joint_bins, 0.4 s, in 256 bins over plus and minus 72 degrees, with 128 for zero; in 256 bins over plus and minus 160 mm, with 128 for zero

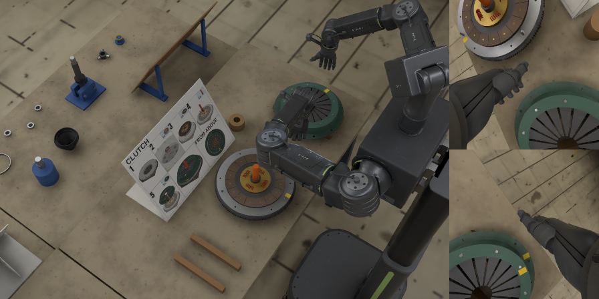R joints 87 61 -124 78 -80 53 -89, 484 -398 110, -13 62 -78, 17 -76 -63, 29, tips 58 78 67, 22 115 87, 4 124 90, -14 115 88, -32 96 79. L joints 72 -4 -105 78 -106 72 9, 427 -145 111, 14 -61 -78, 17 -76 63, 0, tips 54 -80 67, 19 -68 88, 4 -71 93, -11 -66 89, -26 -57 77. Torso joints 893. Base. Camera -35 920 1752, 32 -42 -85, -82 -58 -2

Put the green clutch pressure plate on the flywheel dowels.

128 128 128 128 128 128 128 6 132 124 131 126 100 136 128 104 137 129 112 135 130 119 133 128 128 128 128 128 128 128 0 128 128 128 128 128 128 128 128 128 128 128 128 128 128 128 128 128 128 128
